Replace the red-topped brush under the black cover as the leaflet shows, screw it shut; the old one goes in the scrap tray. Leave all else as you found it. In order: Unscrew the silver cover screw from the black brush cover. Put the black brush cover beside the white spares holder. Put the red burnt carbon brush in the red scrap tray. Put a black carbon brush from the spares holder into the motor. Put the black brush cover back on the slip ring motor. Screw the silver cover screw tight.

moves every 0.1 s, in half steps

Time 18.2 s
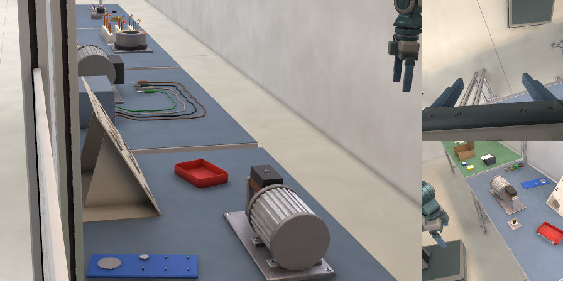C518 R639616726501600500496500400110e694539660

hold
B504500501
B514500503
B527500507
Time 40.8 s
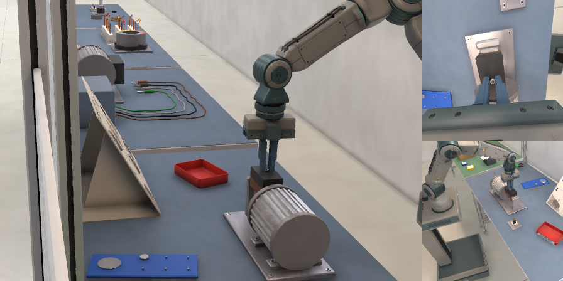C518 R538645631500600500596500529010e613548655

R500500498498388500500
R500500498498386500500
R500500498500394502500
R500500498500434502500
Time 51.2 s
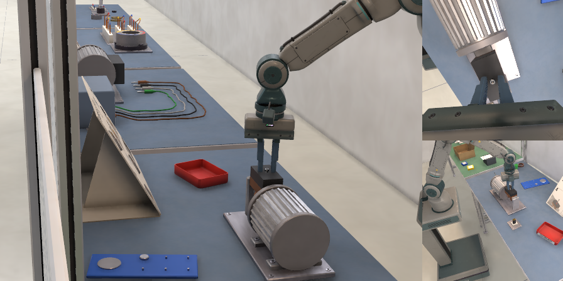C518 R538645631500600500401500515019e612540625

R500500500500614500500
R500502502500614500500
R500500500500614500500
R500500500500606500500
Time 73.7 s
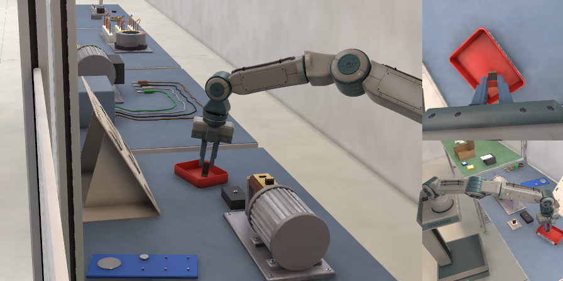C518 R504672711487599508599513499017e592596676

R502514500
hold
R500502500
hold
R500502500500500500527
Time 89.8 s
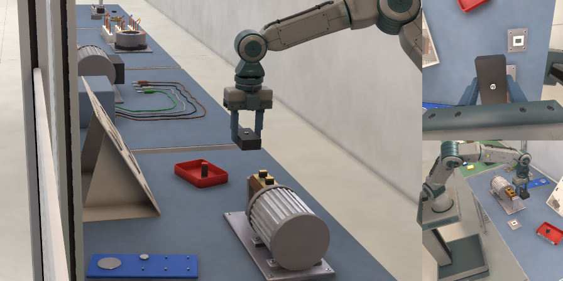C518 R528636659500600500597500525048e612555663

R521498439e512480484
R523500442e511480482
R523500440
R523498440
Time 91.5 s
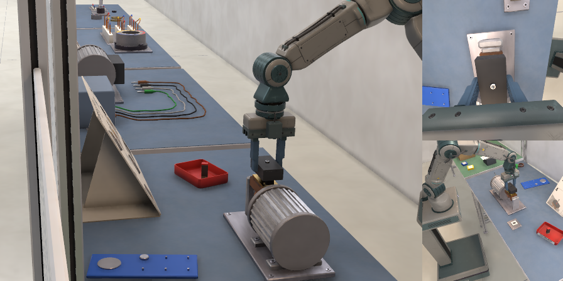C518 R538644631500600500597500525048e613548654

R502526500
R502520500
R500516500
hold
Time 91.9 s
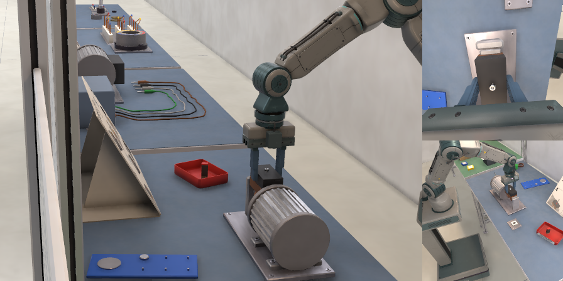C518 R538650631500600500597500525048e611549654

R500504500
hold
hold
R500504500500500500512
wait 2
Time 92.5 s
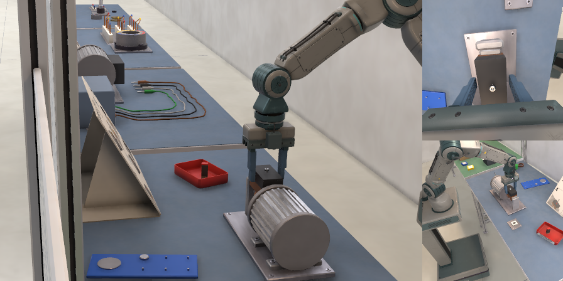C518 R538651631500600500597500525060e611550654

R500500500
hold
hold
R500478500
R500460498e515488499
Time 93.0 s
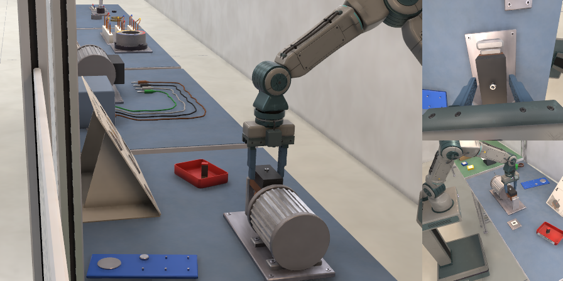C518 R538648631500600500597500525060e612549654

R500468498
hold
hold
hold
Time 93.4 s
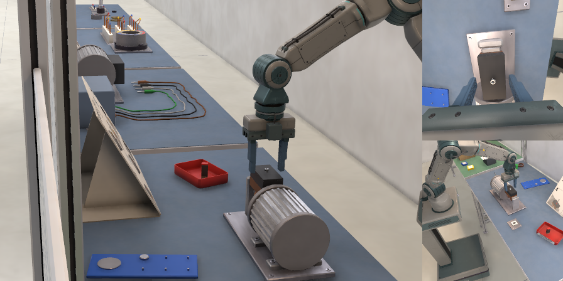C518 R538645631500600500597500525060e613548654

R502500500500500500460
R500500500500500500460
R500500500500500500460
R500500500500500500478
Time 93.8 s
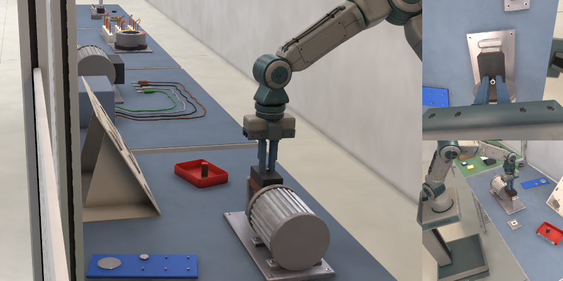C518 R538645631500600500597500525010e613548654

hold
hold
R500500500500508500500
R500500500500548500500
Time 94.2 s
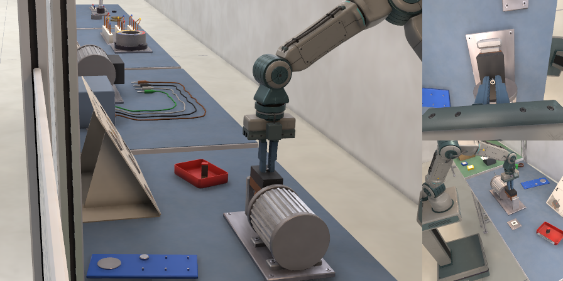C518 R538645631500600500597500522010e613548654

R500500500500592500500
R500500500500614500500
R500502500500616500500
R500502500500616498500e498488467
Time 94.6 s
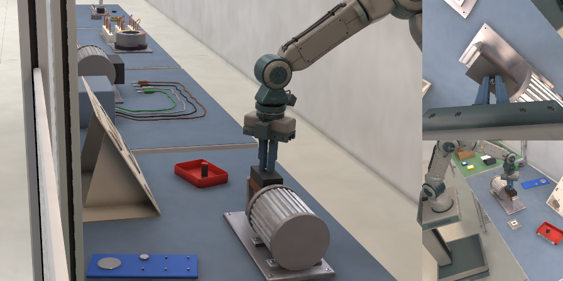C518 R538645631500600500579500439010e614544646

R500502500500618498500
R500502500500618500500
R500502500500616500500
R500502500500616500500
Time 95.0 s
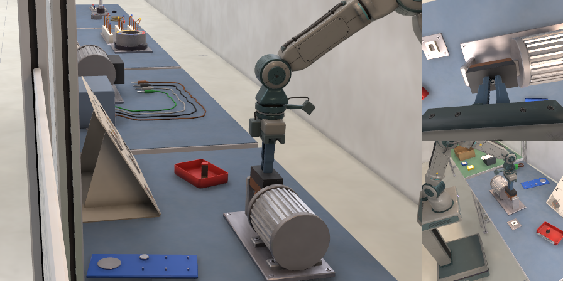C518 R538645631500600500503500400010e613541638

R500502500500616500500
R500502500498618500500e498498477
R500502500498618500500
R500502500498616500500
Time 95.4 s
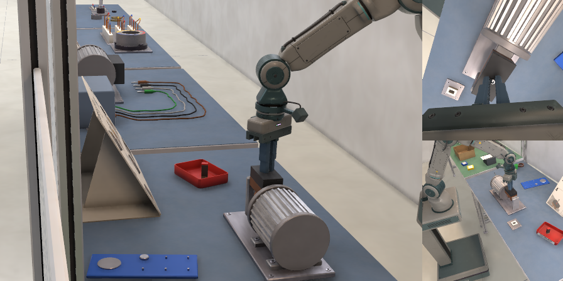C518 R538645631500600500425500434010e613540632

R500502500500616498500
R500502500500618498500
R500502500500618500500
R500502500500616500500
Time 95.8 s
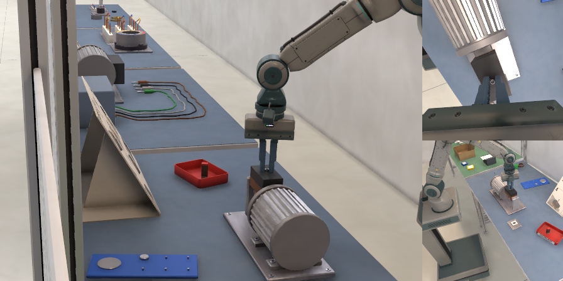C518 R538645631500600500401500516010e612540625

R500502500500616500500e497500479
R500502500500616500500
R500502500500608500500
R500502500500568500500
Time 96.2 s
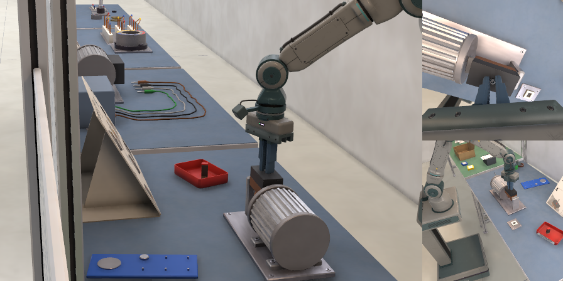C518 R538646631500600500443500582010e612540620

R500500500500526500500
hold
hold
R500500500500498500510
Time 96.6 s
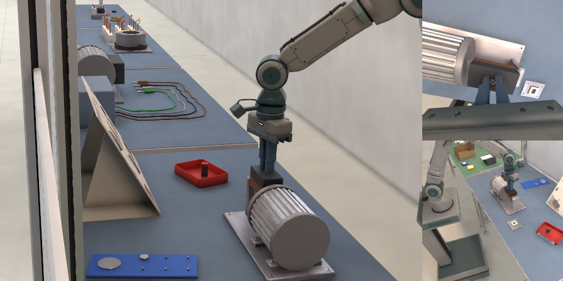C518 R538646631500600500447500585011e612540619

hold
hold
hold
R500500500500492500500
R500500500500452500500
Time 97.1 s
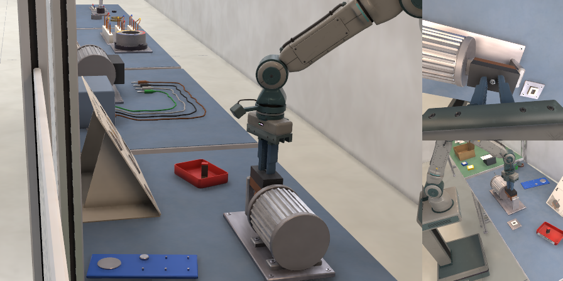C518 R538646631500600500446500584020e612540619

R500500500500408500500
R500500502500388500500
R500500502500384500500
R500500500500384500500e504500534
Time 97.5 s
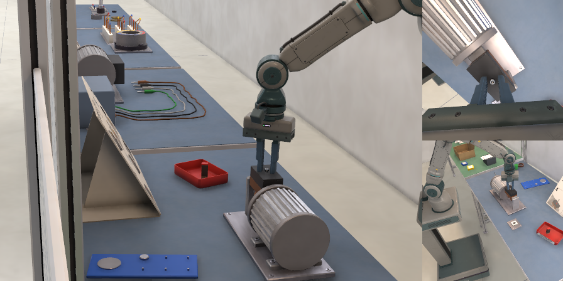C518 R538646631500600500402500522020e612540624

R500500498500384500500
R502500500500384500500
R500500500500384500500
R500500500500384500500
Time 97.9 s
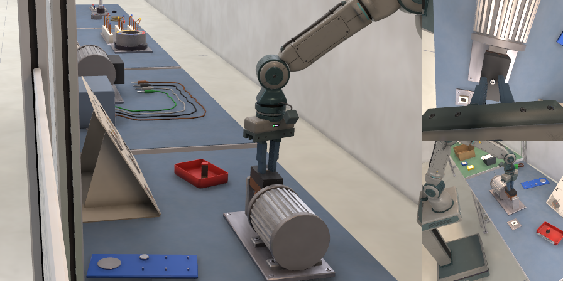C518 R538646631500600500421500439020e613540630

R500500500500384500500
R500500500500384500500e502506535
R500500500500384500500
R500498502500384500500
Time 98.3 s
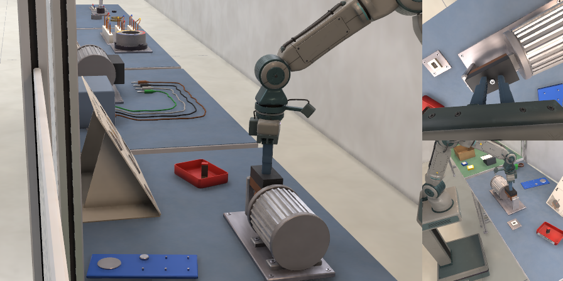C518 R538646631500600500485500401020e613541637

R500500500500384500500
R500500498500384500500
R500500500500384500500e503514538
R500500500500384500500
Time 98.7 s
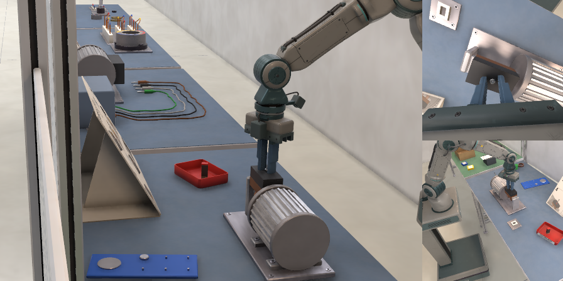C518 R538645631500600500574500433020e613544644

R500500500500384500500
R500500500500384502500
R500500500500384502500
R502500500500384500500e499524545
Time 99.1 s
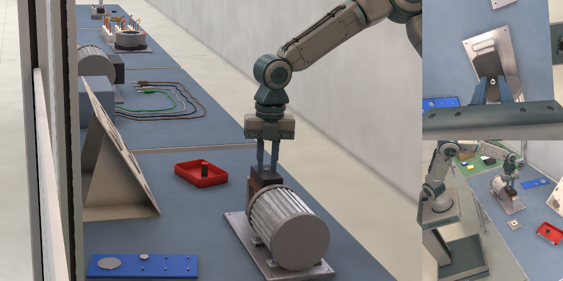C518 R538645631500600500599500514020e614547652

R500500500500384500500
R500500500500384500500
R500500500500384500500
R500500500500384500500
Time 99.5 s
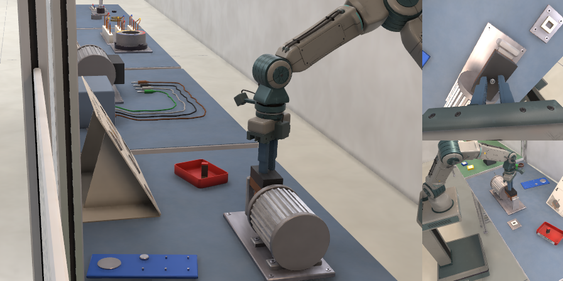C518 R538645631500600500553500585020e613553661

R500500500500392500500e496534542
R500500500500432500500
hold
hold
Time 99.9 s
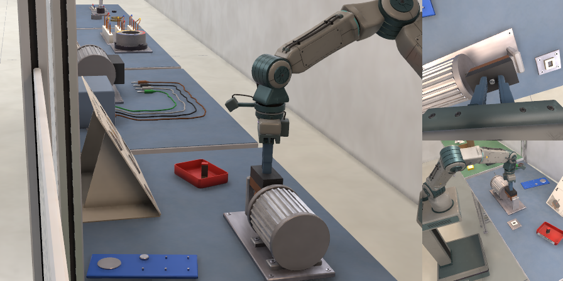C518 R538645631500600500504500600020e612558667

hold
R500500500500500500480
hold
hold
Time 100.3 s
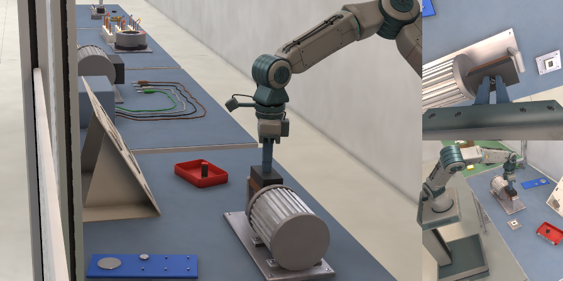C518 R538645631500600500504500600010e612558667

hold
R500500500500508500500
R500502500500548500500
R500502500500592500500
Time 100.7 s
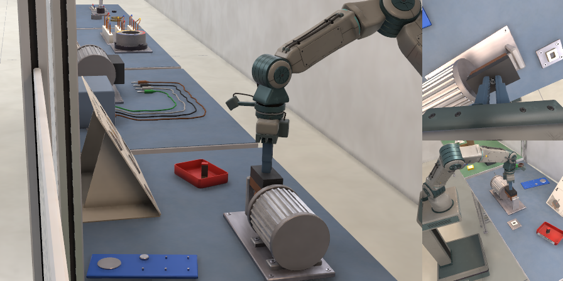C518 R538645631500600500519500598010e612556666

R500502500500612500500
R500502500500616500500
R500502500500616500500
R500502500500616500500e501476463
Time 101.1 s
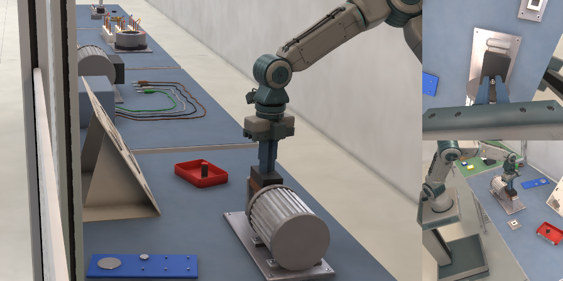C518 R538645631500600500592500540010e613549656

R500502500500616498500
R500502500500616498500
R500502500500616500500
R500502500500616500500
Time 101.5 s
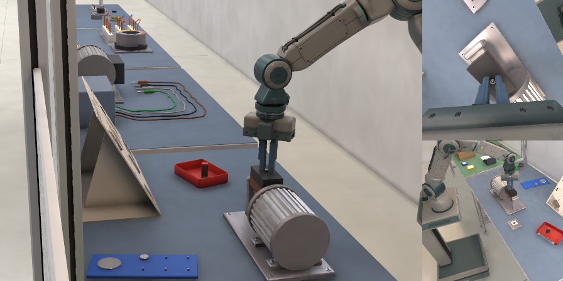C518 R538645631499600500590500456010e614545648

R500502500500616498500
R500502500500616498500e498492468
R500502500500616500500
R500502500500616500500
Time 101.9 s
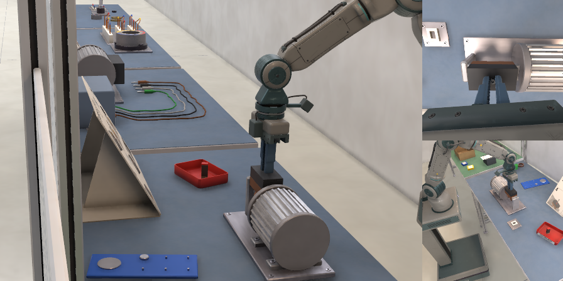C518 R538645631500600500523500403010e613542640

R500502500500616500500
R500502500498616500500
R500502500498616500500
R500502500500616498500e496496476
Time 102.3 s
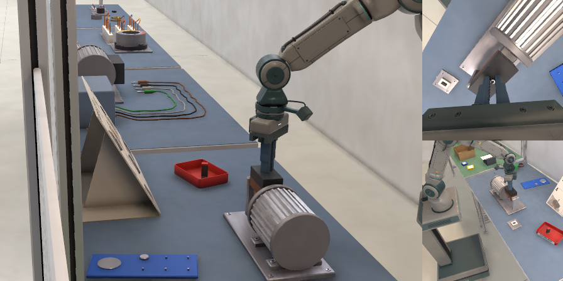C518 R538645631500600500449500414010e613540633

R500502500500616498500
R500502500500616500500
R500502500500616500500
R500502500500616500500
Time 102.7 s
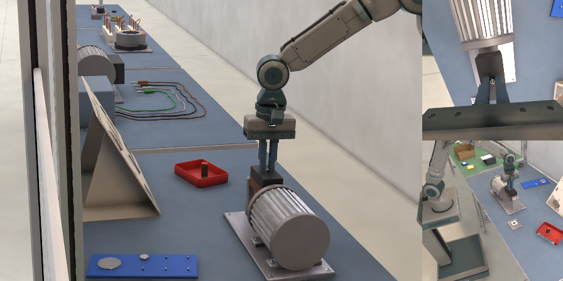C518 R538646631500600500401500483010e612540627

R500502500500616500500
R500502500500616500500
R500502500500616500500e497502479
R500502500500608500500
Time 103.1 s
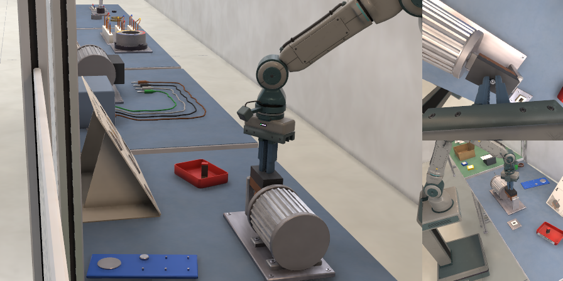C518 R538646631500600500431500572010e612539621

R502502500498568500500
R502502500500524500500
hold
hold
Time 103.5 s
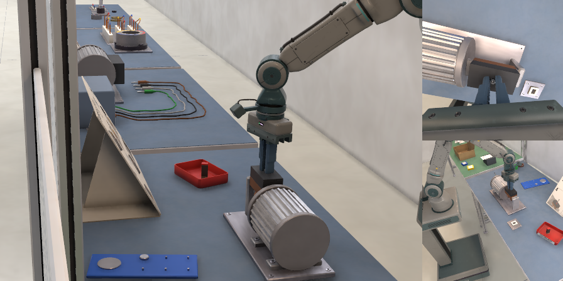C518 R538646631500600500447500585010e612539619

R502502500500500500510
R502502500500498500509
R500500500500498498500
hold
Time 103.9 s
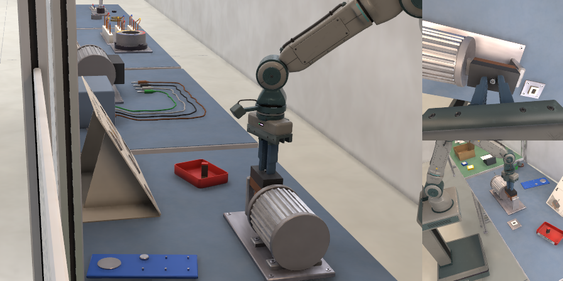C518 R538646631500600500447500585019e612540619

R500500500500492500500
R502500500500450500500
R500500500500408500500
R498500500500388500500
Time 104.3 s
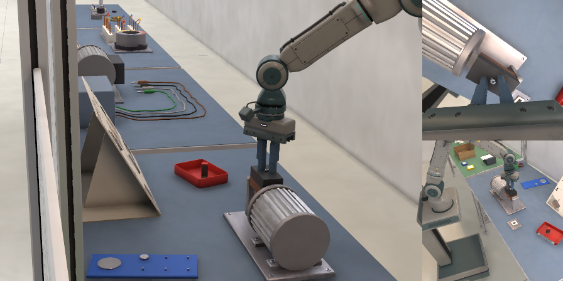C518 R538646631500600500415500552019e612540621

R500500500500384500500
R500498500500384500500
R500500500500384500500e504502534
R500500500500384500500
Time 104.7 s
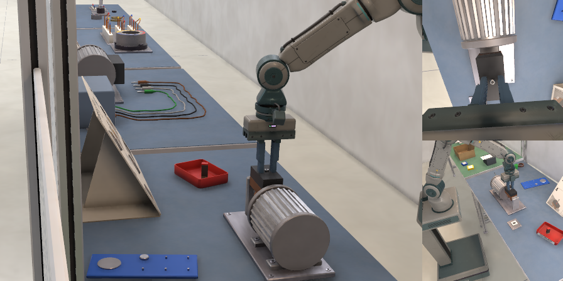C518 R538646631500600501405500468019e612540627

R501500502500384500500
R500500500500384500500
R500500500500384500500
R500500500500384500500
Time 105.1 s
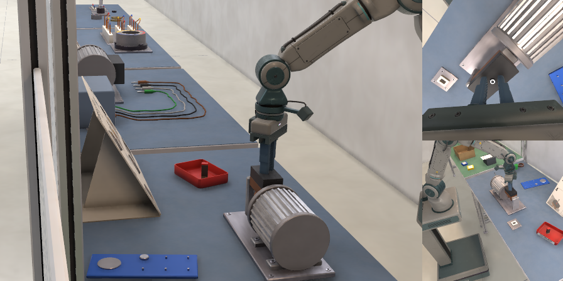C518 R538646631500600500464500407019e613541633

R500500500500384500500
R500500500500384500500e501510537
R500498500500384500500
R500500502500384500500
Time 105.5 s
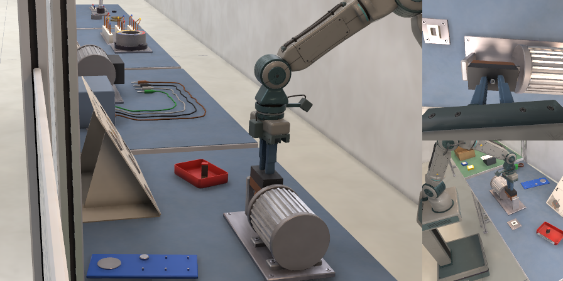C518 R538645631500600500548500412019e613542641

R500500500500384500500
R500500500500384500500
R500500500500384500500e500516541
R500500500500384500500
